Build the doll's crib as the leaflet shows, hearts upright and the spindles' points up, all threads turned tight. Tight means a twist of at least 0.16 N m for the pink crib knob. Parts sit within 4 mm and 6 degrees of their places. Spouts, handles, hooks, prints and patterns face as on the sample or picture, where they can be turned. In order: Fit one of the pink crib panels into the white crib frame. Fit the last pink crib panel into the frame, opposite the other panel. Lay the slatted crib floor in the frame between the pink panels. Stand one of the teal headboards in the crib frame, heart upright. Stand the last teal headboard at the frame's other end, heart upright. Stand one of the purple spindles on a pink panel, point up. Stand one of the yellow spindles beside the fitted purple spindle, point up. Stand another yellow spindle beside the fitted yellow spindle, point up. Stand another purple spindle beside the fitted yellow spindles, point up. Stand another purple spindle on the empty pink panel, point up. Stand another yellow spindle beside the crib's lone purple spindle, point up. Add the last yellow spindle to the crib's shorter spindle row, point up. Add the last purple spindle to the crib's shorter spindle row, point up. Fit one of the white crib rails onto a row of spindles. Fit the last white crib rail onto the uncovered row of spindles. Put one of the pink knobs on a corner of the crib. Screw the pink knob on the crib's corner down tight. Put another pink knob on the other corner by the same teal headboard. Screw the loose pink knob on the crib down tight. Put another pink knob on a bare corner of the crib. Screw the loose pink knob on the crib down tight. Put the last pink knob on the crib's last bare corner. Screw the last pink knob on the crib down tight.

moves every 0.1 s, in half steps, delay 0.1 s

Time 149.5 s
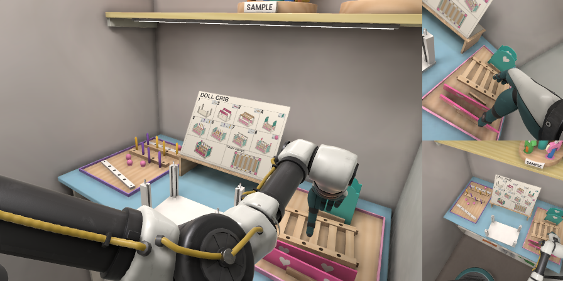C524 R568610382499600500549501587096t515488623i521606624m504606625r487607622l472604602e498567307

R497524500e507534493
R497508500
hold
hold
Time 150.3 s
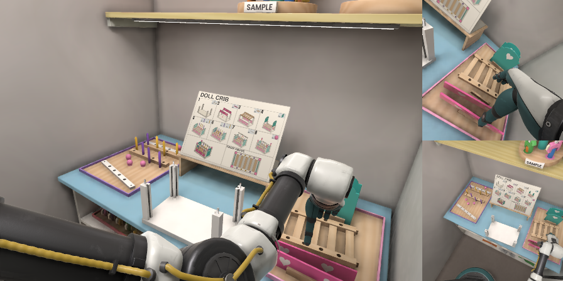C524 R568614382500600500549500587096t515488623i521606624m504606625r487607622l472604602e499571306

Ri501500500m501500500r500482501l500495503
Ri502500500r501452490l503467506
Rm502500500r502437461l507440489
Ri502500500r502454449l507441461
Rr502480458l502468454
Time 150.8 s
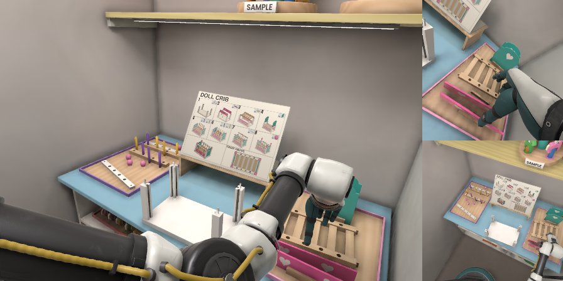C524 R568614382500600500549500587096t515488623i523606624m505606625r489548600l477557603e499571306

Rr501497482l501493467
Rl501501490
Rt500504501i500494501m500495500r500500495l501500496
R499510501t500512501i500485501m500488500
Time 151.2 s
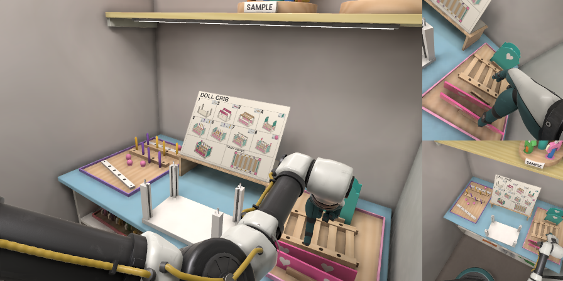C524 R568614382500600500549500587096t515488623i524605624m506606625r490540570l479539562e499571306

R497524503501500499500t500511501i500486501m500488500
R497544500t500513500i500489500m500488500
R496558496t500512500i500489500m500488500
R498560494t500513500i500489500m500488500
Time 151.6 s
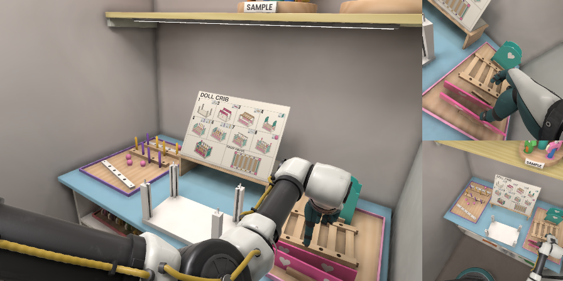C524 R568619382500600500549500587074t515502624i524589626m506592625r490540566l479539560e497574307

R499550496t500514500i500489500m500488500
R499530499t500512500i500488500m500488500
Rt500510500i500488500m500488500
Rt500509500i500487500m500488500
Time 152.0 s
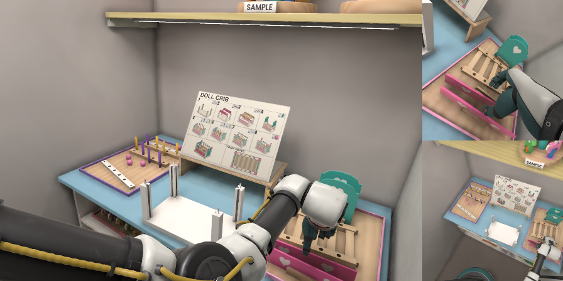C524 R568628381500600500549500587043t515517624i524574626m506577625r490540566l479539560e495575309

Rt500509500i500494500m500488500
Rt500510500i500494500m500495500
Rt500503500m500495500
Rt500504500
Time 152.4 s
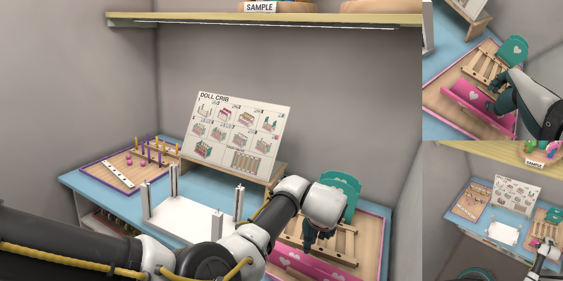C524 R568628381500600500549500587022t515528624i524565626m506565625r490540566l479539560e495575308

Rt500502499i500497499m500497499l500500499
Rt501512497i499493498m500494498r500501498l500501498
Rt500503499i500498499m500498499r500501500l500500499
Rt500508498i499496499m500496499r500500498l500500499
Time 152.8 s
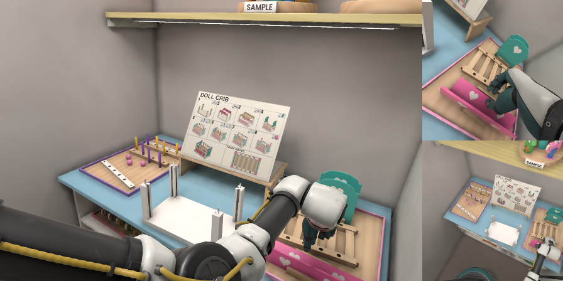C524 R568628381500600500549500587011t516534623i523559625m506560624r490540565l479539559e495575308

R498494494500502500500t500504499r500500499
R494484484500504500500t500501500i500501500m500501500r500500499
R492480467500508500500t500493502i501506501m500505501r500500501l500500501
R489486451500512500500t499490502i501508501m500507501r500500502
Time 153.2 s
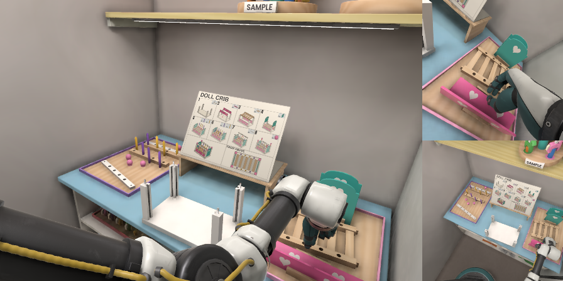C524 R567626380500600500550500586006t516538622i523558624m506559624r490540564l478539558e497575303

R486502451500512500500
R487516461500508500500
R491522478500504500500
hold
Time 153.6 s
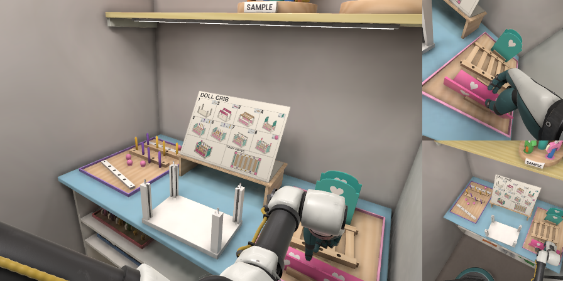C524 R565627371500600500556500583022t515529624i524565625m506565625r490540566l478539559e498573290

hold
hold
hold
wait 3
R497524500
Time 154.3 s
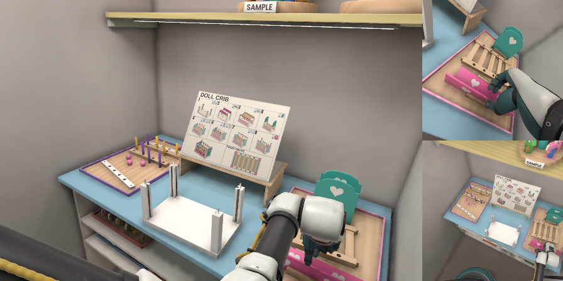C524 R565628371500600500556500583022t515529624i524565625m506565625r490540566l478539559e498574290

R497544500
R497550500
R500538500
R499530499
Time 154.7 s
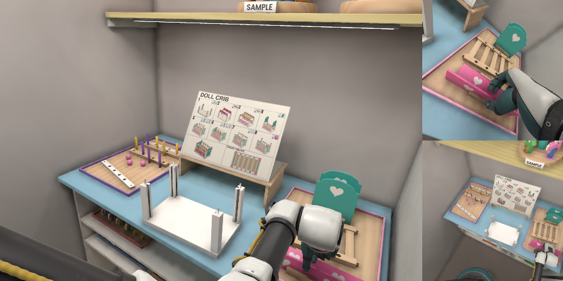C524 R565635371500600500556500583022t515529624i524565625m506565625r490540566l478539559e496578294

R497522500
R497516500
hold
hold
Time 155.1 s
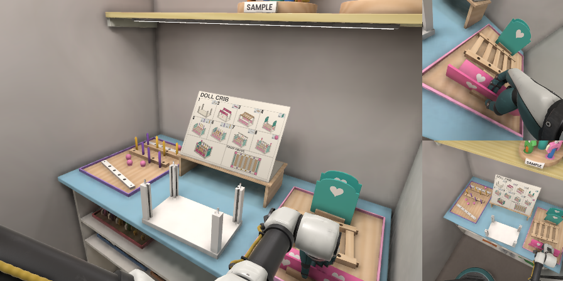C524 R565639371500600500556500583022t515529624i524565625m506565625r490540566l478539559e495579295

hold
Rt500504500i500496500m500496500
hold
Rt500504500i500496500
Rt500504500i500496500m500496500
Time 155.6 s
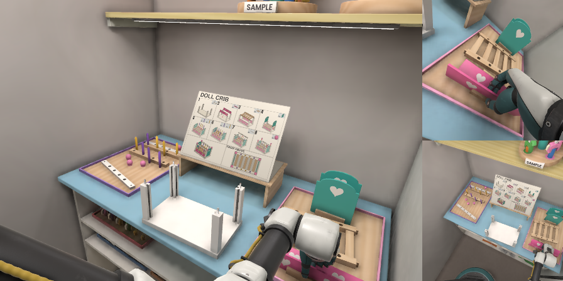C524 R565639371500600500556500583015t515532624i524562625m506562625r490540566l478539559e495579295

Ri500496500m500496500
Rt500503500i500496500m500496500
Rt500503500i500495500m500496500
Rt500503500i500496500m500496500
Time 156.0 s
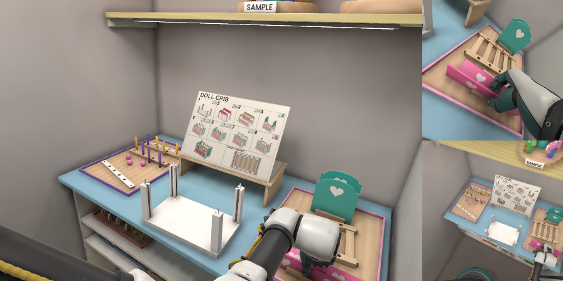C524 R565639371500600500556500583007t515536624i524557625m506557625r490540566l478539559e495579295

Rt500504500i500495500m500496500
Rt500504500i500499500m500496500
Rt500503499i499498499m500499499
Rt501508497i498496498m500497498r500500498l501500498
Rt501512495i498494497m500495496r500500497
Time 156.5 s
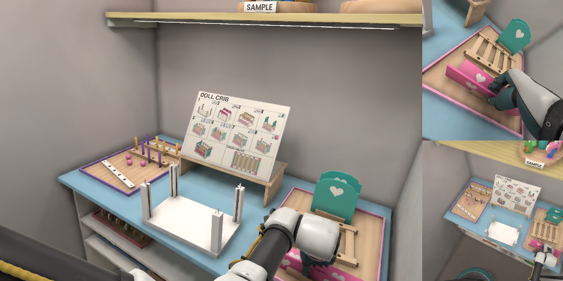C524 R565639371500600500556500583003t515537625i524555625m506555625r490540566l478539559e495579295

Rl501501497
Ri499493498r500500497
Rm499495498r500500497l501500498
Rl500500498
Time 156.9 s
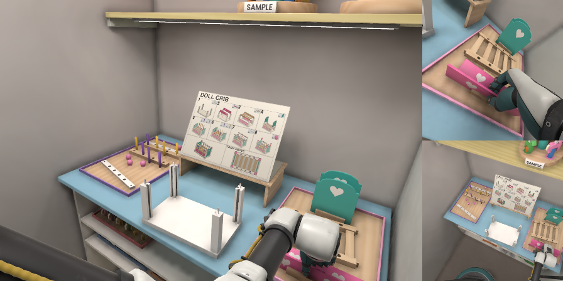C524 R565639371500600500556500583001t515538624i524555625m506555624r490540563l479540556e495579295

Rr500500497l500500498
hold
Rr500501497l500501498
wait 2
R497490500r499501498l500501498
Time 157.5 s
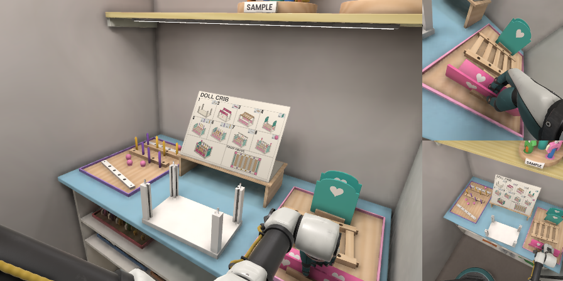C524 R565639371500600500556500583001t515538624i524554625m506555625r490541558l479541553e495579295

R497474500
R499456499
R499448499m500495498r500501499
R497454500
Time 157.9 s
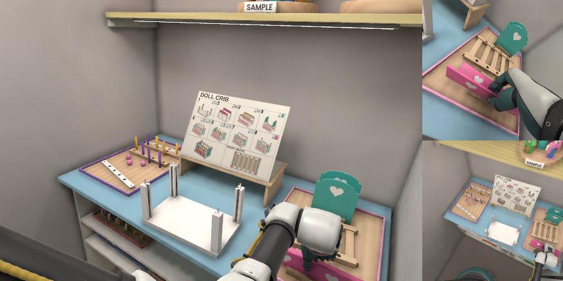C524 R565632371500600500556500583001t515538624i524554625m506555625r490542556l478542551e497576292

hold
hold
hold
hold
R487476509
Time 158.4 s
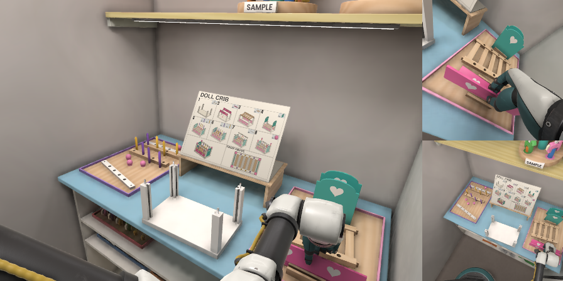C524 R565629371500600500556500583001t515538624i524554625m506555625r490542556l478542551e498574291

R472454522
R451438544
R431442558
R421446570503500500500
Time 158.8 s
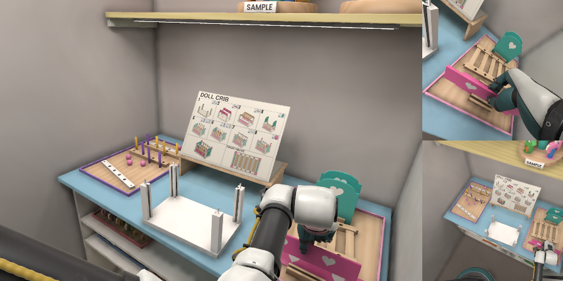C524 R559620376500600500556500583001t515538624i524554625m506555625r490542556l478542551e498574291

R416450574
R415454576503502500500
R412456576
R412460576503500500500
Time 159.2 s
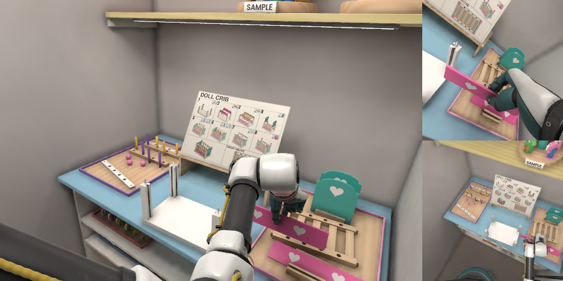C524 R543611391500600502557498582001t515538624i524554625m506555625r490542556l478542551e492582301

R410462577503500500500
R410466577503500500500
R410468580503500497500
R414470581
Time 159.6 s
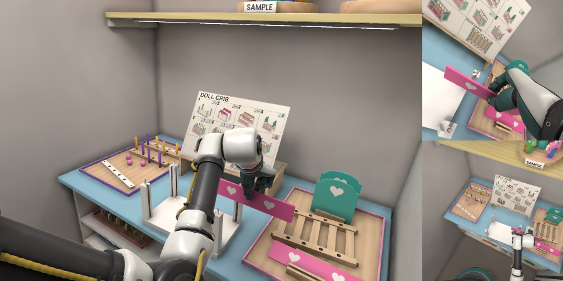C524 R526603406500600504557497582001t515538624i524554625m506555625r490542556l478542551e479589320

R414472584501498499500
R417474587501496499500
R421478586503496497500
R433484575503496497500
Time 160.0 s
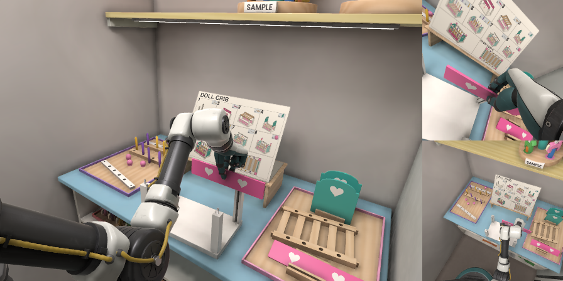C524 R510598423502600505556495583001t515538624i524554625m506555625r490542556l478542551e463589339

R447490563503496497500
R462496544501496499500
R474502531503496500500
R482508522
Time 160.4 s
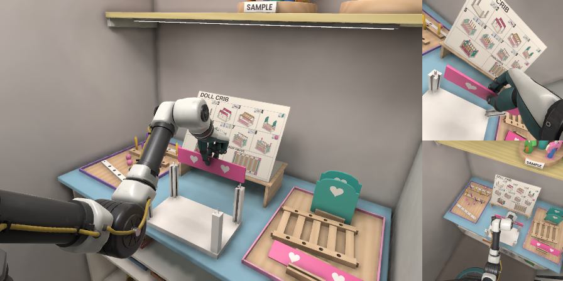C524 R501596434503600506554494584001t515538624i524554625m506555625r490542556l478542551e455586347

R485512516
R490510509
hold
hold
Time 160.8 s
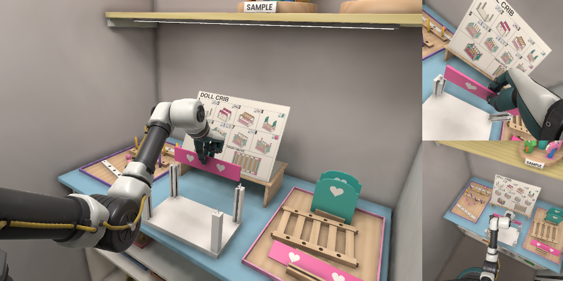C524 R498598437502600507553493585001t515538624i524554625m506555625r490542556l478542551e453586348

hold
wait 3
R496510498500500497500
R496520498499500496500
R496524498499500496500
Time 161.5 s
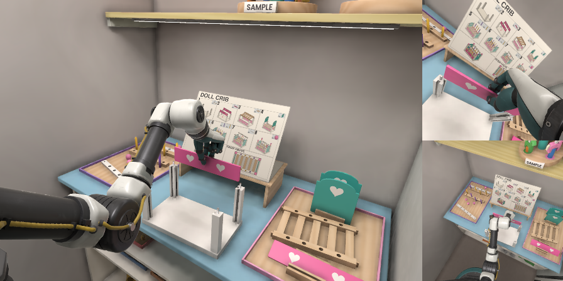C524 R498599437503600507553492585001t515538624i524554625m506555625r490542556l478542551e452587348

R497518497
R497512497
R496508496
R496506498499500499500
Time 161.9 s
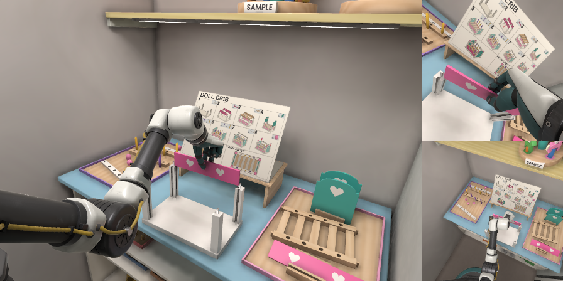C524 R498602437505600507553492585001t515538624i524554625m506555625r490542556l478542551e452588347

R497504500
R498504504
R498504504
R497504503
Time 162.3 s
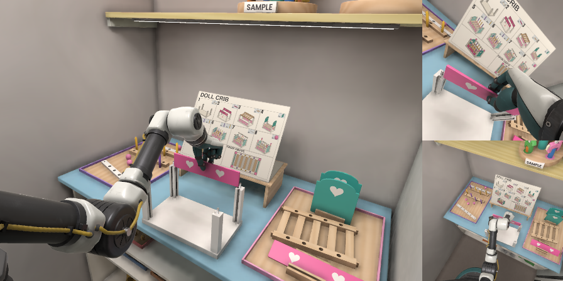C524 R498603437505600506553492585001t515538624i524554625m506555625r490542556l478542551e451588347

R496504501
R495504497
hold
R496502496501500501500
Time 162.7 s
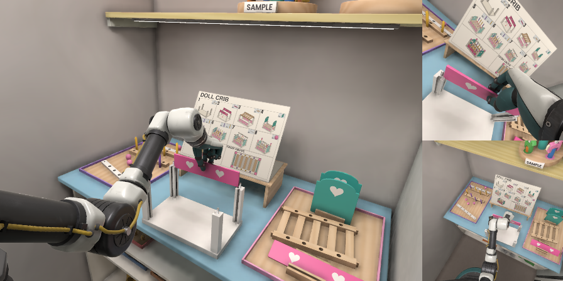C524 R498604437505600506553492585001t515538624i524554625m506555625r490542556l478542551e451588347

R497502497
R500504500
R501504501501500501500
hold
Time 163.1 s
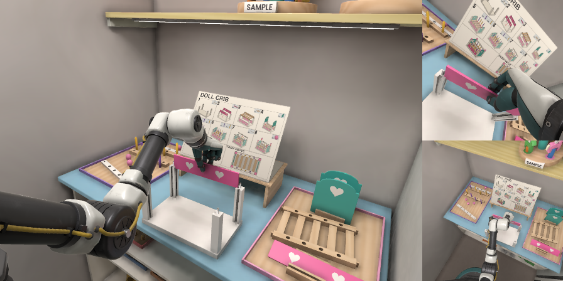C524 R498605437504600507553492585001t515538624i524554625m506555625r490542556l478542551e452588347

R499504499
R497506497
R497508497
R497506497
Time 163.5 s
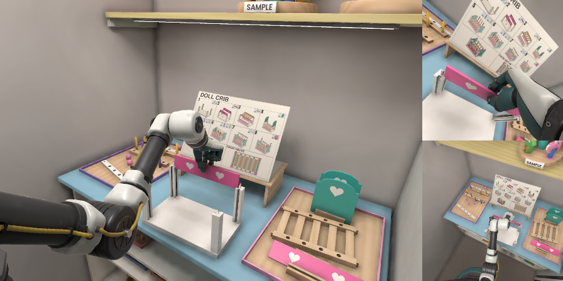C524 R498606437503600507553492585001t515538624i524554625m506555625r490542556l478542551e452589346

hold
R499500499
hold
hold
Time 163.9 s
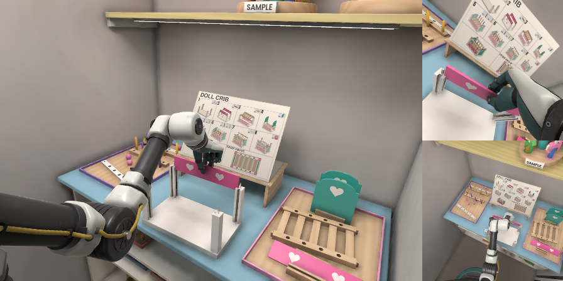C524 R498606437504600507553492585001t515538624i524554625m506555625r490542556l478542551e452589346

R499514499501500501500
R499530499
R497550497t501510497m500494497
R497560500
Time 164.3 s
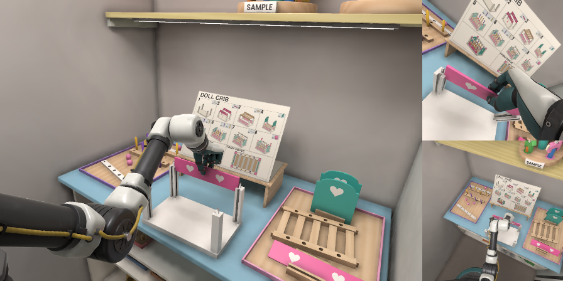C524 R498610437503600508553492585001t515538624i524554625m506555625r490542556l478542551e452590345

R497566497
R499568499
R499568499
R497566500
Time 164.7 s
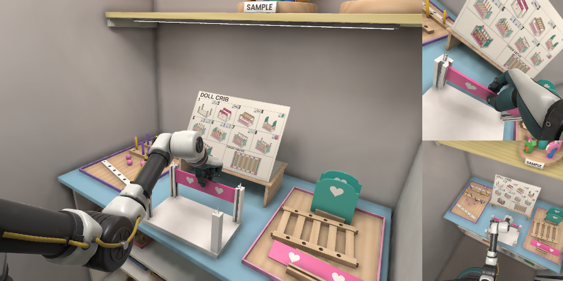C524 R498622437503600507553492585001t515538624i524554625m506554625r490542556l478542551e450592342

R497558500
R497548497
R497536497
R497524500
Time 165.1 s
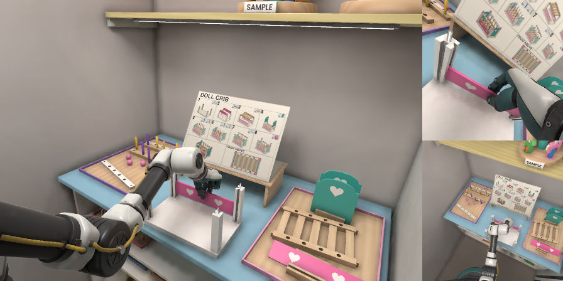C524 R498633437503600507553492585001t515538624i524554625m506554625r490542556l478542551e450594341

R497512500
hold
hold
Rt501508498i499496498m499496498
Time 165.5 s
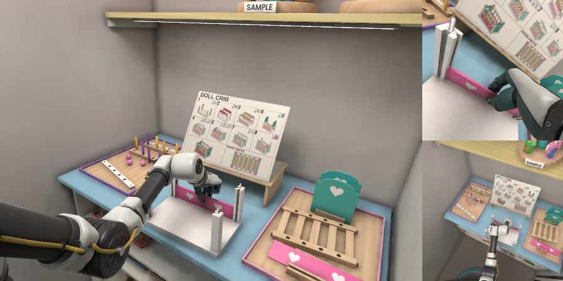C524 R498635437503600508553492585001t515538624i524554625m506554625r490542556l478542551e449594341

Rt500503499i500498499m500499499
Rt500499500i500501500m500501500
Rt500497500i500503500m500503500
Rt500495500i500505500m500505500
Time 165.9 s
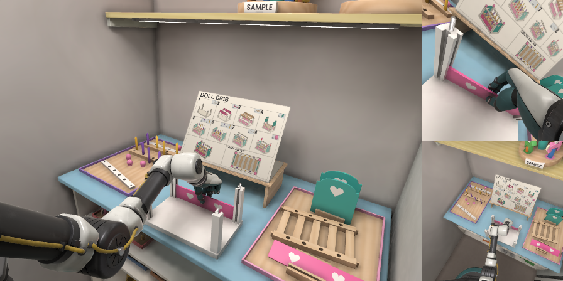C524 R498635437503600508553492585004t515536624i524555625m506556625r490542556l478542551e449594341

Rt500482500i500519500m500517500r500500503l500499501
Rt500479500i500520500m500522500r500499504l501498505
Ri500519500r500498507l500499504
Rr500499504l500499503
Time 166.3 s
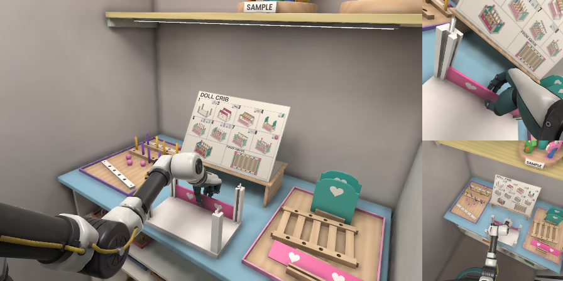C524 R498635437503600508553492585039t515519624i524573625m506574625r490542559l478540554e449594341

Rr500500504l500500502
Rr500500502
Rr500500502l501500502
Rr500500502
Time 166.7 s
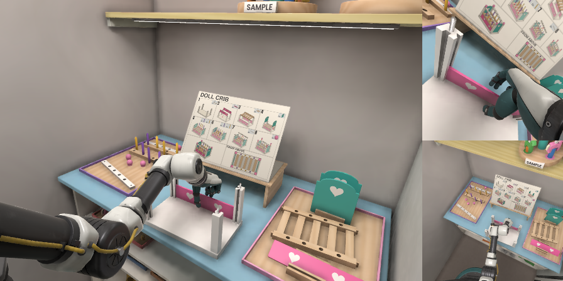C524 R498635437503600508553492585051t515514624i524579625m506579625r490541564l478540557e449594341

Rr500500502l500500502
Rl500500502
Rr500499501
R499498499
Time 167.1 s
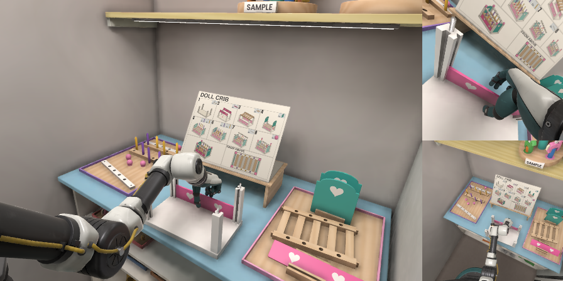C524 R498635437503600508553492585051t515514624i524579625m506579625r490541566l478540559e449594341

R499478499
R500454497
R510424494501502499500
R524410484
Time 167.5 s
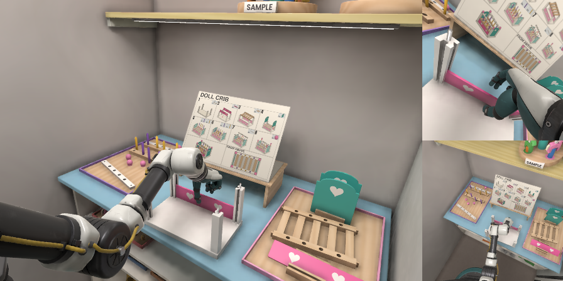C524 R499628437503600508553492584051t515514624i524579625m506579625r490540566l478540559e450593341

R546406473504504499500
R562418464504506499500
R576434454506508498500
R585446448504506496500
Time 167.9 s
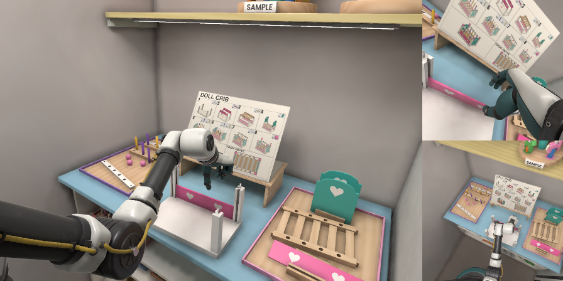C524 R510611431504599511556489582051t515514624i524579625m506579625r490540566l478540559e460591338

R590462442503506497500
R591474440501504499500
R592490437501504499500
R587502436
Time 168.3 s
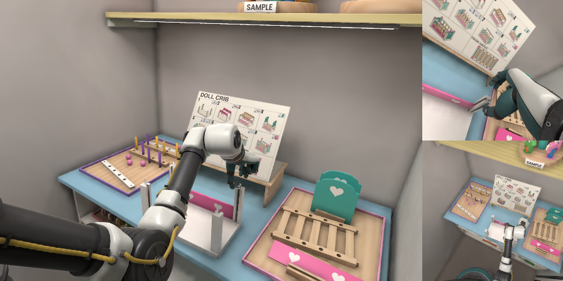C524 R529605419506599512558486580051t515514624i524579625m506579625r490540566l478540559e475589328

R570510446500502500500
R549510459
R525506477
hold
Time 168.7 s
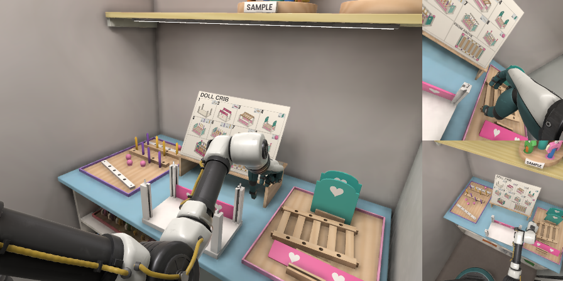C524 R540607411506599512559487580051t515514624i524579625m506579625r490540566l478540559e483586320

hold
hold
B498498501
B494494504
B488487509
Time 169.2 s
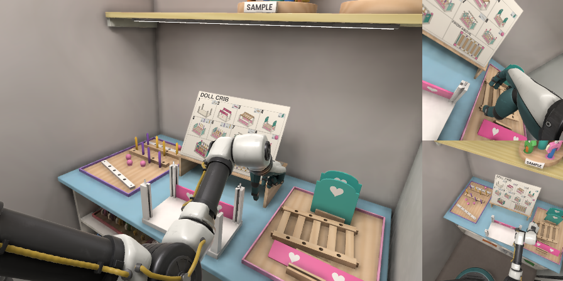C524 R540607411506599512559487580051t515514624i524579625m506579625r490540566l478540559e483586319

R500500497 B482480512
R502500496500500500500 B478474515
B475470517
B473469519
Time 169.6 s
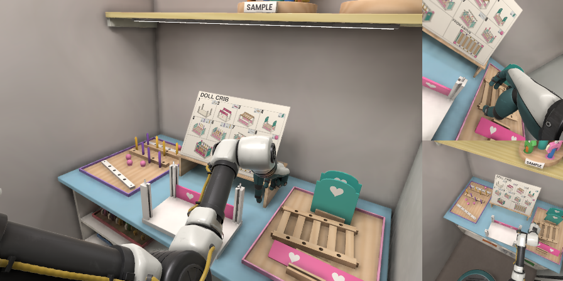C524 R543607407506599512556487582051t515514624i524579625m506579625r490540566l478540559e490586313

B474470518
R494500499 B476473517
B479476514
B484482511
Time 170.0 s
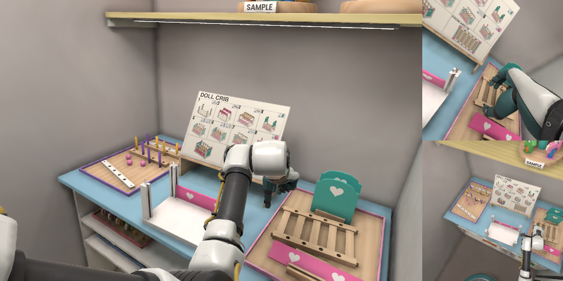C524 R547607402505599513552487585051t515514624i524579625m506579625r490540566l478540559e499586305

B490489507
hold
hold
hold
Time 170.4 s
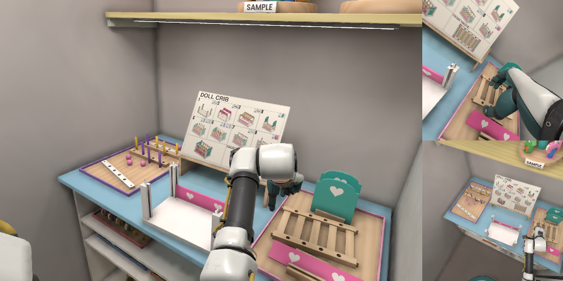C524 R548607400505599513550487586051t515514624i524579625m506579625r490540566l478540559e501586304

hold
hold
hold
hold
